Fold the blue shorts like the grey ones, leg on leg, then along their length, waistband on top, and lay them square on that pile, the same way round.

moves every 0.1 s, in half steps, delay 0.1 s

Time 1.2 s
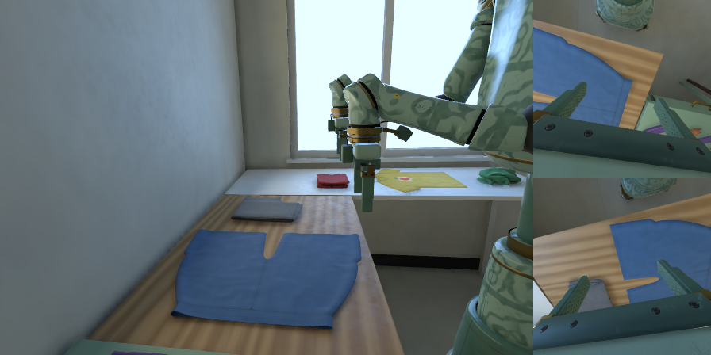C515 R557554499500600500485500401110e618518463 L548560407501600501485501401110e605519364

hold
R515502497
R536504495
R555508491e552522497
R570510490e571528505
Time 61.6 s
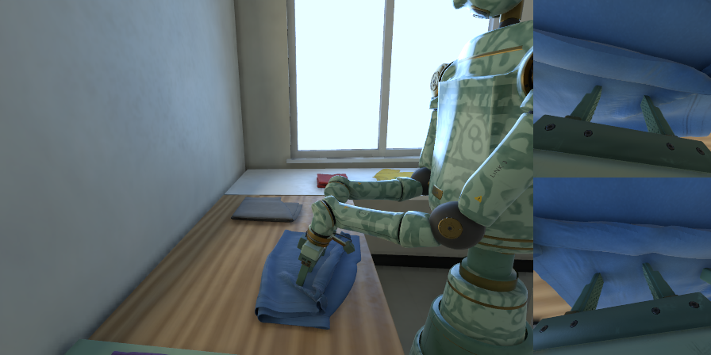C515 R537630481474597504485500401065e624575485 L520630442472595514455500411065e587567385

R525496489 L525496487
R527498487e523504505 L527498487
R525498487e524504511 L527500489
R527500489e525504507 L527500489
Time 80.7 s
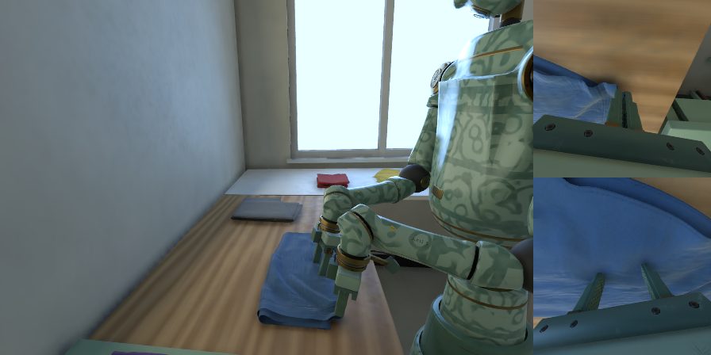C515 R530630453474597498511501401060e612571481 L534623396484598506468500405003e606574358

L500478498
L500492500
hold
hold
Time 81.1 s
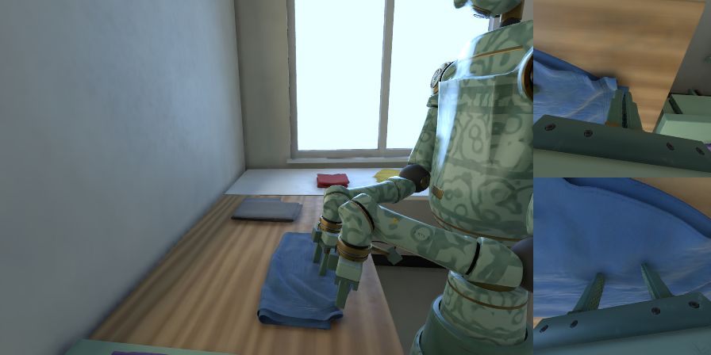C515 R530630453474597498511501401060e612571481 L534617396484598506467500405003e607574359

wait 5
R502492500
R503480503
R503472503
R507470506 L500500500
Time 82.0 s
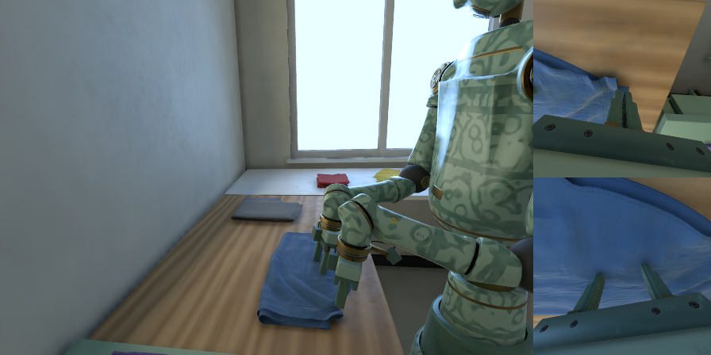C515 R531628453474597498511501401060e613571481 L534618396484598506467500405003e606574359

R522470523e527510508
R536472542e545516508
R544472552e554516503
R544472552e551514509
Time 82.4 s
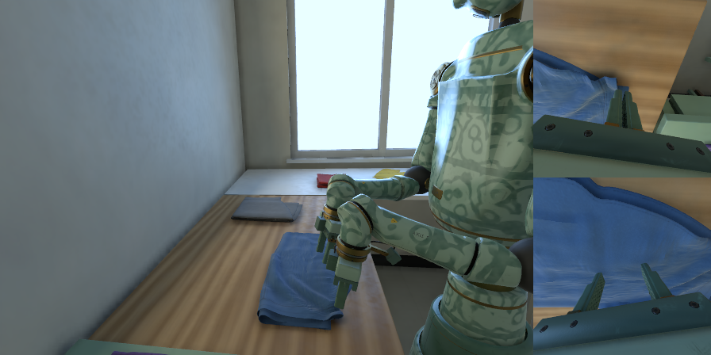C515 R535622458474597498511500401060e618573483 L534618396484599506467500405003e606574359

R544472552e550510506
R544472552e547508508
R544472552e546506504
R543476550e542506507
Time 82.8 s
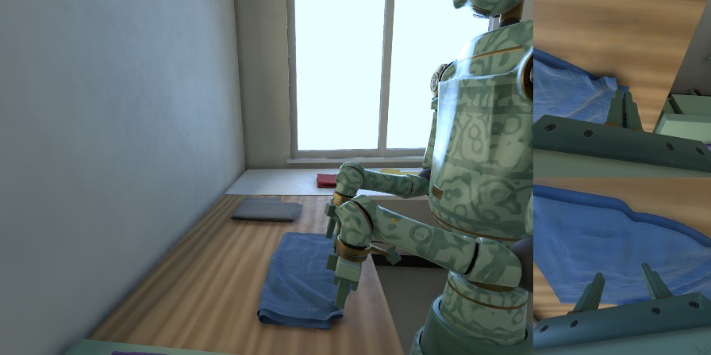C515 R545616469474597497511500401060e629576484 L534618396484598506467500405003e606574359

R526484532
R510494512
hold
hold
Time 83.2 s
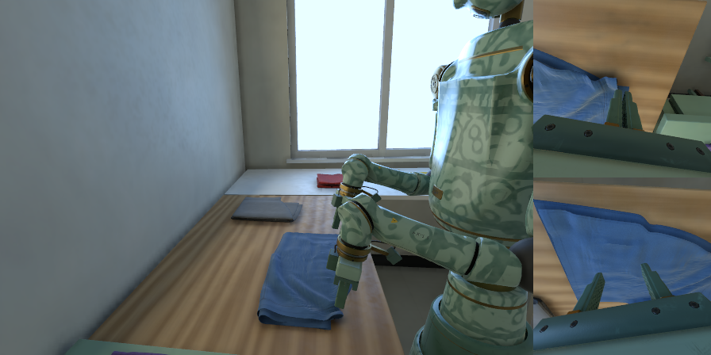C515 R550612476474597497511500401060e635576486 L534618396484598506467500405003e606574359

hold
Re497500516
R500500500e497500526
Re498500518
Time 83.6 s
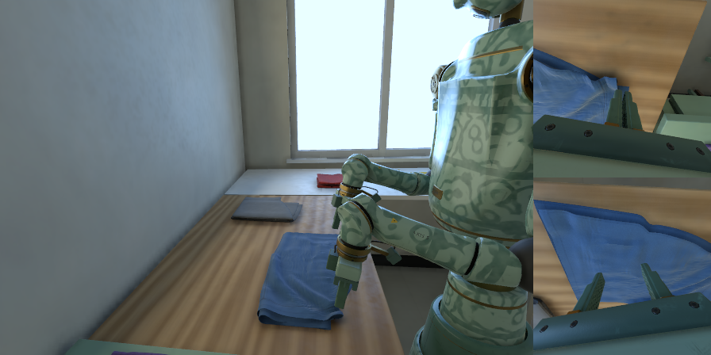C515 R550612475475597497511500401060e635576487 L534618396484598506467500405003e606574359

hold
hold
B501500504
B505499517
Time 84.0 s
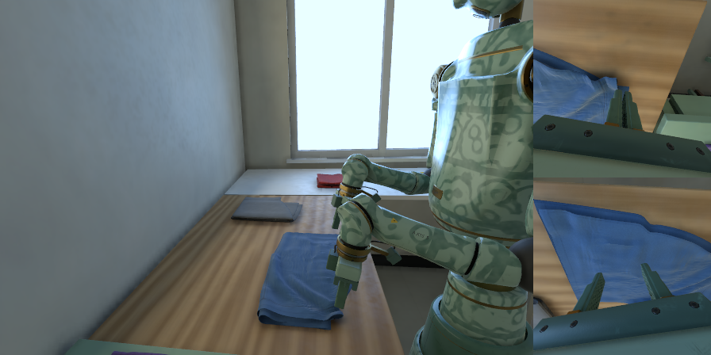C515 R550613476475597498510500401060e634576489 L534618396484598506467500405003e606574359

B510498534
B515498550
B519498560
B521498565
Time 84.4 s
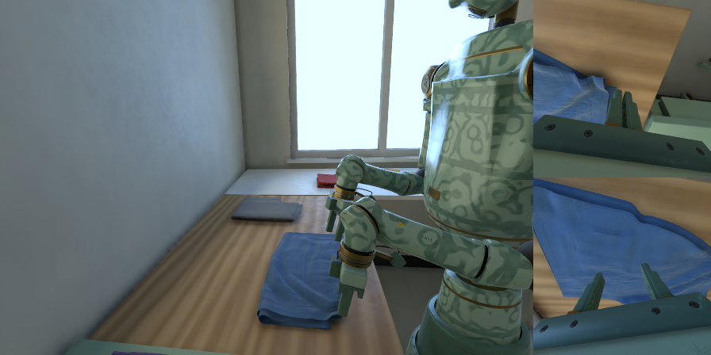C515 R543613468475597495519500402060e625576489 L534618387483598504476500403003e609574357

B520498566
B518498560
B514498548
B510499532
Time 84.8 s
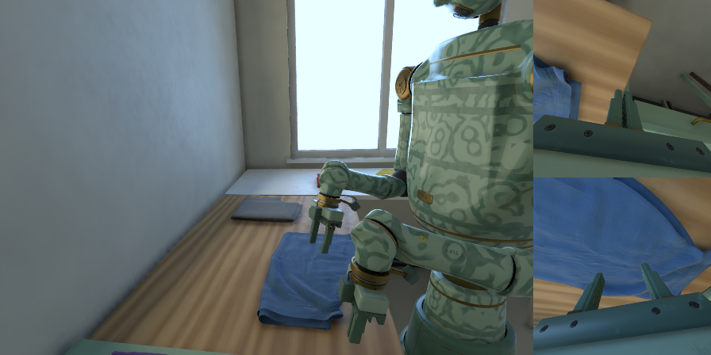C515 R529613451476597491538500407060e606576487 L535618370483599501495500400003e615574354

B505499514
hold
hold
hold
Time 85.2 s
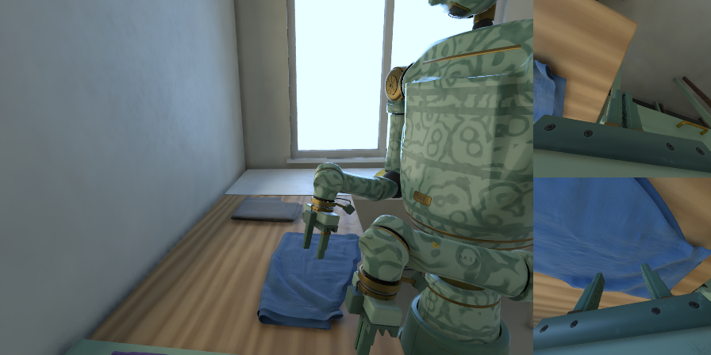C515 R525613445477597489543500410060e600576486 L536618364483598500501501400003e617574354

hold
hold
hold
hold
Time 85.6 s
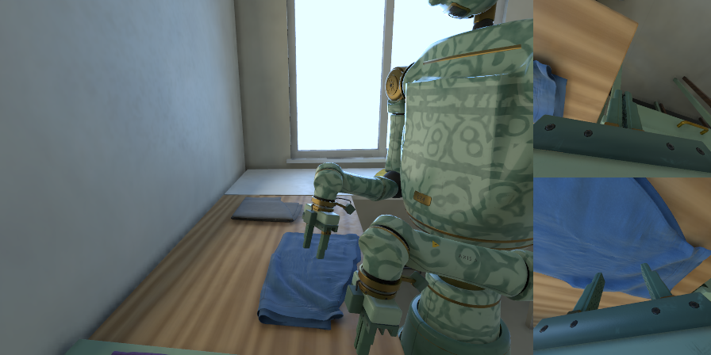C515 R525613445477597489543500410060e600576486 L536618364483598500501500400003e617574354

R498498500502498502500
R492498500503494505500
R481498502506488509500
R471496504513480515500e493500496
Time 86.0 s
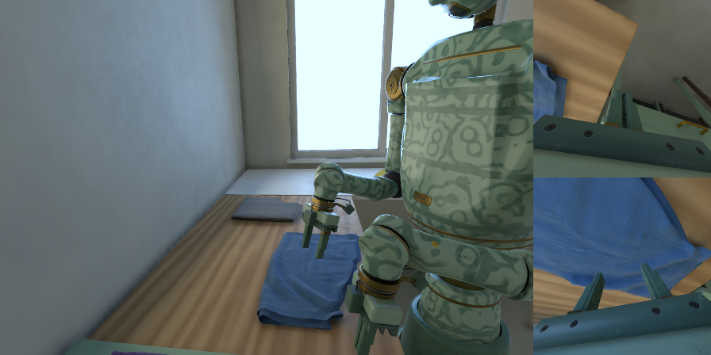C515 R524612445475596490546503411060e600576486 L536618364483598500501500400003e617574354

R460492504518472522500e491498494
R448488503523466527500e487498495
R440482502528458531500e482498496
R433476498535452536500e480498496
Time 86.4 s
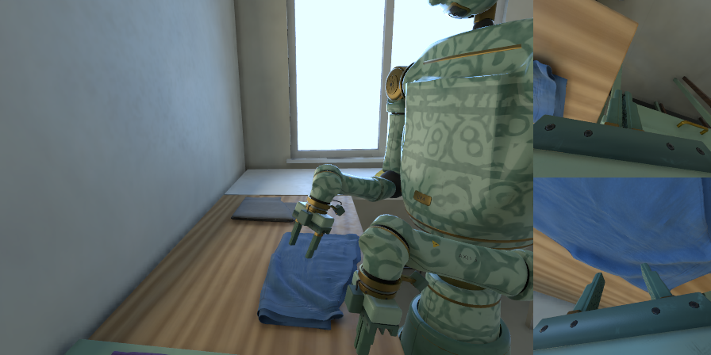C515 R514610446460592497562524425060e597576485 L536618364483598500501500400003e617574354

R424466494542446542500e478498495
R417456488550440545500e477496495
R414444480559434547500e475496495
R417434468569430551500e473494492
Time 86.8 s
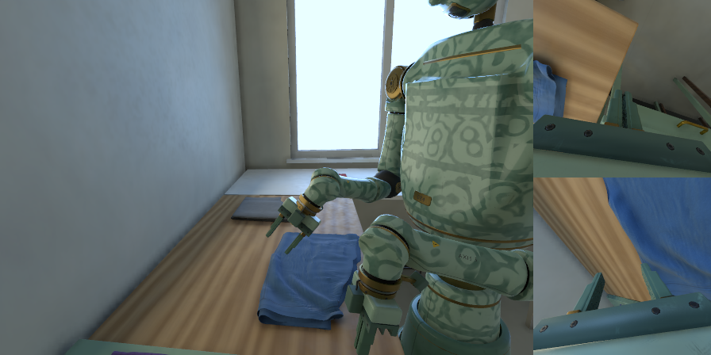C515 R495601443431572504570568478060e591575484 L536618364483598500501500400003e617574354

R417422456576428555500e471494494
R425410439586426559500e469492493
R437406423595428565500e469490493
R450402408604428571500e466490495
